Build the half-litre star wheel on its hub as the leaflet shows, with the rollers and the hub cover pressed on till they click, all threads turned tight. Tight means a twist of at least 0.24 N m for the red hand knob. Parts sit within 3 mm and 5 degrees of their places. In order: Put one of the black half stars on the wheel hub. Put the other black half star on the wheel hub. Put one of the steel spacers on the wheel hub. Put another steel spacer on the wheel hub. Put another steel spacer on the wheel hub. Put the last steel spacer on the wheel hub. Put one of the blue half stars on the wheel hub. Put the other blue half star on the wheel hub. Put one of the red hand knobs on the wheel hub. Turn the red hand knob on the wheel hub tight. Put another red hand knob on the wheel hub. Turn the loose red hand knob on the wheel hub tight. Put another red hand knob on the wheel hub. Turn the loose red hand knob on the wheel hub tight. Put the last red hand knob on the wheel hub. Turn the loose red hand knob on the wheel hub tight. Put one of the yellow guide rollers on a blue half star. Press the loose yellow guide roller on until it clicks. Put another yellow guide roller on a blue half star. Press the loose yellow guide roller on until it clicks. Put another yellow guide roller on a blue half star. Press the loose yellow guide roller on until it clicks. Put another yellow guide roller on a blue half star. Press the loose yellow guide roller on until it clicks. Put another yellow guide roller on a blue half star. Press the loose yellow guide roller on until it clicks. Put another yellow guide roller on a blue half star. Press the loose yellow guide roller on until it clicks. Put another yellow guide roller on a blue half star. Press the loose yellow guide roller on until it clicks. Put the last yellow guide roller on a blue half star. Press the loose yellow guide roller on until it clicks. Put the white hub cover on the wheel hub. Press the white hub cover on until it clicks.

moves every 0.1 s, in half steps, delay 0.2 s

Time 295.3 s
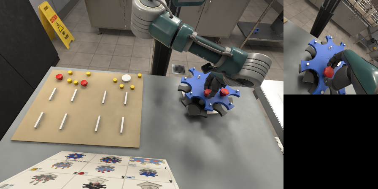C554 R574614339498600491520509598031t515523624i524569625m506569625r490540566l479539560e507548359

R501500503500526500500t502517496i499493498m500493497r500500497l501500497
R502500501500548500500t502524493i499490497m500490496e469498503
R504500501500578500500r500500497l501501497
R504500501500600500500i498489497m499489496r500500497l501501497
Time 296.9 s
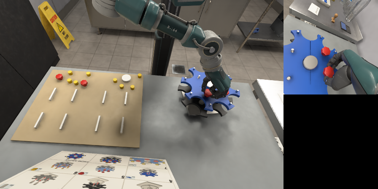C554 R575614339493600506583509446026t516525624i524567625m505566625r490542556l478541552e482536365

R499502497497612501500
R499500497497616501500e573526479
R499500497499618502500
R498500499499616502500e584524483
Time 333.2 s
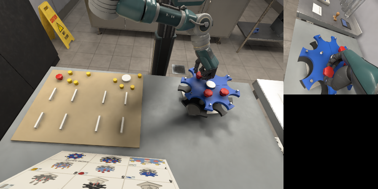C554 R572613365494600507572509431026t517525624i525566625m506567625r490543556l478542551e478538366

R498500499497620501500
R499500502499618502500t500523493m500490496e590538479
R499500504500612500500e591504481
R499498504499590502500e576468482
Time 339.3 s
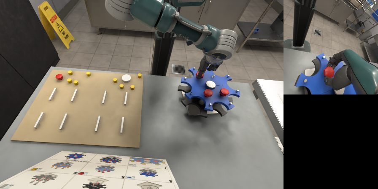C554 R572613365493600494568509573027t515525624i524566625m506568625r491540559l479540553e486534363

R503500497498574499500
R501502496497564501500
R501502496499560502500r500501499l500501499e502464505
R501502498500560500500e487504506
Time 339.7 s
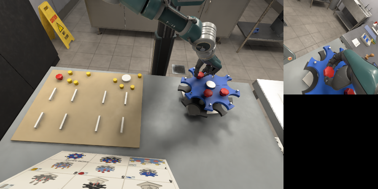C554 R573613365491600498596509526027t515525624i524566625m506568625r490541557l479541552e483525365

R501502498500560500500e469550507
R501502498498562499500r500502499e462580509
R501502498497568501500
R501502498497584501500
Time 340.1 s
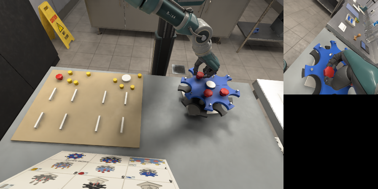C554 R573613365491600503598509485027t515525624i524566625m506567625r490542556l478542551e481525366

R501502498499596502500
R501502498500606500500
R501502498499614502500e563548475
R498500499497616501500
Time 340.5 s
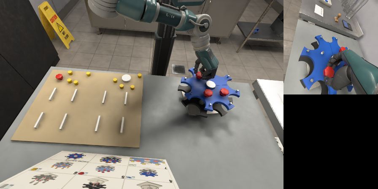C554 R573613365494600507575509434027t515525624i524566625m506567625r490543556l478542551e479539366

R500500500497616501500e586546477
R499500502499618502500e591532479
R499500504501616503500e596492479
R499500504501610503500e593450480
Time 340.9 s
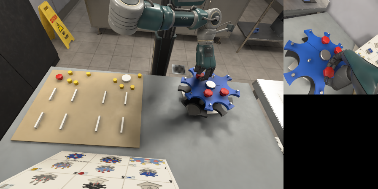C554 R573614365501600509504509400027t515525624i524566625m506567625r490543556l478542551e493549362

R499500504499600502500e583428485
R499498504499566502500e554448493
R500498504
hold
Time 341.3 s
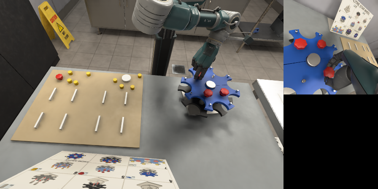C554 R572614364507600506433509426026t514525624i524566625m506567625r490543556l478542551e512542358

R500500504
R500500504500500500500t502519495i499491497m500492497
R500498504500498500500t501507498i500497499m500497499
R501498503500492500500t500499500i500501500m500501500
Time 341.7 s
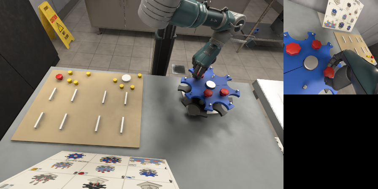C554 R572614364507600506425509435027t514525624i524566625m506567625r490543556l478542551e514539358

R500498500500474500500m500501500
R502498501500450500500t499498500i499501500m500502500
R502500501500422500500t499498500i500502500m500502500e463468503
R502500501500400500500t499496500i500506500m500504500r500499501l500500501
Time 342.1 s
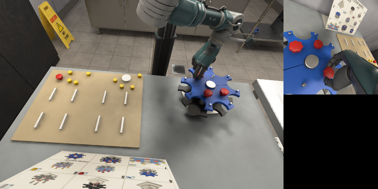C554 R572613364506600506434509426031t515522625i524567626m507569625r490543556l478542551e513538358

R502500501499390502500t500497500i500506500r500498504l500499504e430460509
R504498501499388502500t500499500i500504500r500499503l500499503
R506500502500386500500t501501500m500501500r500498506l501498505e421462521
R506500502502386501500r500499504l500500503
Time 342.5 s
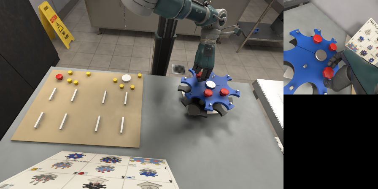C554 R572614364499600509508509401039t514519624i524574626m507573625r490542559l478541554e500530359

R503498503500386500500r500500504l500500503e434458528
R503500503500388500500r500500502l500500502
R503500503500396500500r500500502e493430519
R503500503502408501500r500500502
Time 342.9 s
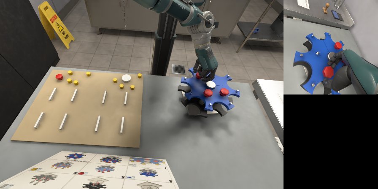C554 R572614365492600506577510437038t515520624i524574626m507573625r490541564l478540558e487521364

R504498501502422501500r500500502l501500501
R504496500501446498500e574416513
R503496497498466499500e536464507
R499500502500474500500l500499501e494508498
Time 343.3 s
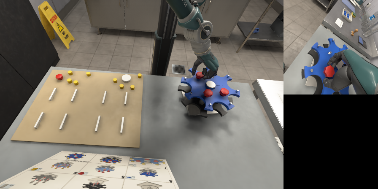C554 R573614365491600502599510488038t515520624i524574626m507573625r490541566l479540559e499502367

R499500504500476500500
R502500507500476500500
R503500508500476500500
R504500506500476500500e453568493
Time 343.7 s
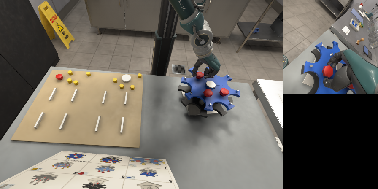C554 R572613364491600500600509503038t515520624i524574626m507573625r490541566l479539560e497504367

R502500505502476501500
R500500504502474501500e467560496
R502500505500454500500e472584494
R502500505500426500500e482606491
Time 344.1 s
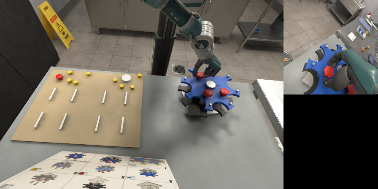C554 R572614365491600499598509520038t515520624i524574626m507573625r490541566l479539560e488516365

R500500504500404500500
R500500504500392500500
R502498505500390500500e564530478
R500498504500396500500
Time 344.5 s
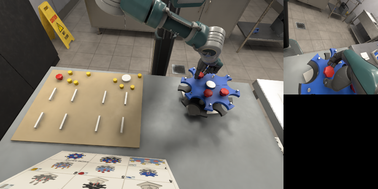C554 R572614365493600494573509568038t515520624i524574626m507573625r490541566l479539560e485533363

R500498504499418502500e560504484
R499500504499456502500
hold
hold
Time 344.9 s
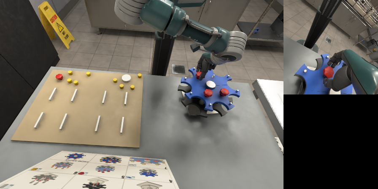C554 R572614365498600491517509598038t515520624i524574626m507573625r490541566l479539560e497538360

hold
hold
Rt500503500i500497500m500498500
Rt500505500i500494500m500495500
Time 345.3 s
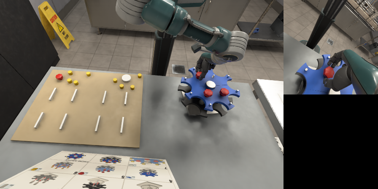C554 R572614365499600491515509598038t515520624i524574626m507573625r490541566l479539560e499538359

Rt500505500
Rt500505500i500494500m500495500
R500500504500502500500t500499500i500494500m500495500
Rt501509498i499495499m500496499l500500499
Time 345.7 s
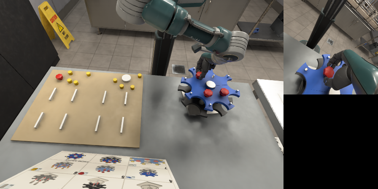C554 R572614365498600491515509598031t515523625i524569626m507569625r490541566l479539560e499537359

R501500503500502500500t503528491i498488496m499489495r500500497l501500498
R502500501500506500500t505544480i497481492m499482491l501500497
R504500501500524500500t506546477i497478491m499480490r500500497
R503500503500548500500t506545478i497477491m499479491r500500497l501500497
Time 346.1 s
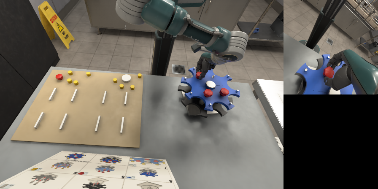C554 R572614365498600491517509598027t515525624i524566625m506567625r490541565l479539559e498538359

R503500503500578500500i497476491r500500497
R504500501498602499500r500500497l501500498
R504500500498610499500i496477491m500479490r500500497l500500498e440464522
R504500500498608499500e456438520
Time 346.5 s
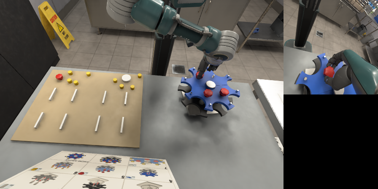C554 R572614365494600493563509577025t515526624i525565625m505567625r490540561l480539555e488538362

R504500500500592500500m499478490r500501497l500501498e480432514
R503502499500576500500
R501502498499566502500e502454507
R501502498497564501500t507544478r499501499l500501499e491488507
